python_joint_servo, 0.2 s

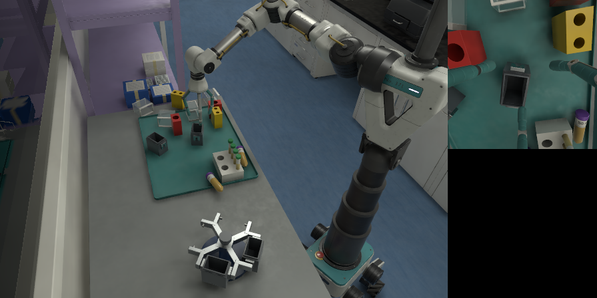R joints 52 107 -82 99 96 -60 -125, 253 -730 118, 0 0 -100, -44 90 0, 93, tips 0 -53 200, 46 27 200, -46 26 200. Torso joints 445. Base. Camera 1022 299 1054, -50 -56 -66, -75 66 1
arm.servo_j([0.909, 1.864, -1.431, 1.731, 1.684, -1.045, -2.180])
arm.gripper.move(0.093)
arm.move_thumb(0.000, -0.053, 0.200)
arm.move_index(0.046, 0.027, 0.200)
arm.move_middle(-0.046, 0.026, 0.200)
torso.move(0.445)
base.move(0.000, 0.000, 0.000)

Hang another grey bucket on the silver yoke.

arm.servo_j([0.900, 1.844, -1.411, 1.730, 1.668, -1.047, -1.954])
arm.gripper.move(0.094)
